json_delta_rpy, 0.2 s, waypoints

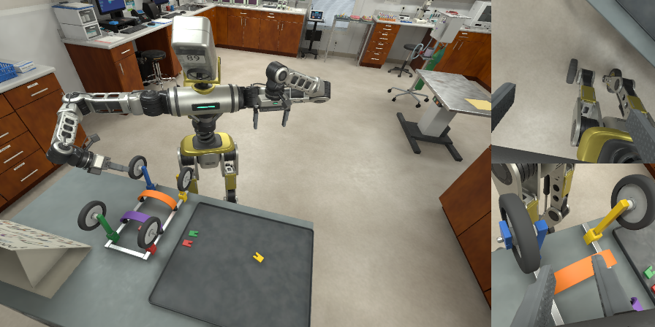R 260 -356 231, -21 71 -67, 63 63 46, 37. L 267 240 388, 0 0 -100, 0 -100 0, 110. Base. Camera 1003 -51 883, -71 19 -67, 22 97 5

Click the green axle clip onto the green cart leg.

{"right": {"position": {"x": 35.8, "y": 15.7, "z": -4.8}, "rotation": {"roll": -6.8, "pitch": -8.2, "yaw": 14.5}}, "left": {"position": {"x": 0.1, "y": 0.1, "z": -0.1}}}
